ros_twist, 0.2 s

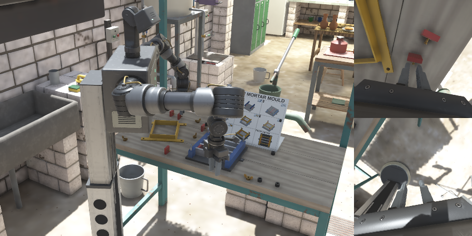R 401 -200 1072, 0 0 -100, 53 -85 0, 32. L 242 709 911, 0 0 -100, 34 94 0, 18. Base. Camera 296 -1504 1933, -4 90 -43, 100 4 1

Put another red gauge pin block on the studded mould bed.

right_twist: {linear: {x: 0.000, y: 0.000, z: 0.000}, angular: {x: 0.00, y: 0.00, z: 0.00}}
right_gripper: {position: 0.032}
left_twist: {linear: {x: 0.000, y: 0.001, z: -0.077}, angular: {x: 0.00, y: 0.00, z: 0.00}}
left_gripper: {position: 0.018}
cmd_vel: {linear: {x: 0.000, y: 0.000}, angular: {z: 0.00}}
